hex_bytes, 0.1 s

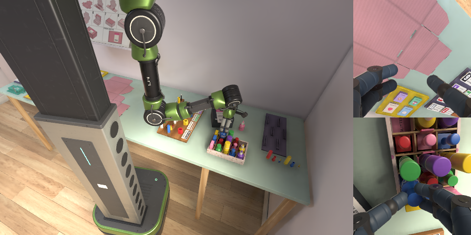R 242 689 671, -6 99 -13, -41 -15 -90, 9, tips 0 -13 144, 12 11 146, -12 15 146. L -685 598 1065, -19 96 21, -98 -17 -10, 39, tips 0 29 145, 12 -27 146, -12 -27 146. Base. Camera 792, -1 67 74, 100 1 0

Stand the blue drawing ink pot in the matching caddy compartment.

7FD7FA804808829806FFF8007FF80D8008008008007F37F3800800800800800800B06800800800800800800800800800800800800
